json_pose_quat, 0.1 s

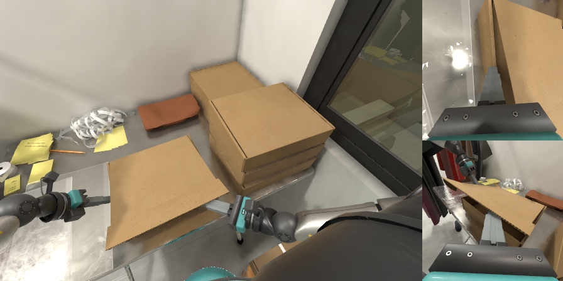R 275 -90 153, 70 68 -20, 69 -72 0, 0. L 431 174 87, 27 -46 -84, 2 -87 49, 0. Camera 78 -33 670, 58 -27 -77, -42 -91 0
{"right": {"position": [0.275, -0.090, 0.153], "rotation": [0.238, -0.720, -0.290, -0.584], "gripper": 0.000}, "left": {"position": [0.431, 0.174, 0.087], "rotation": [0.248, 0.959, 0.044, 0.130], "gripper": 0.000}}

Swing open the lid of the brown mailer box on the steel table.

{"right": {"position": [0.291, -0.087, 0.201], "rotation": [0.245, -0.712, -0.299, -0.586]}, "left": {"position": [0.431, 0.174, 0.082], "rotation": [0.244, 0.960, 0.044, 0.129]}}
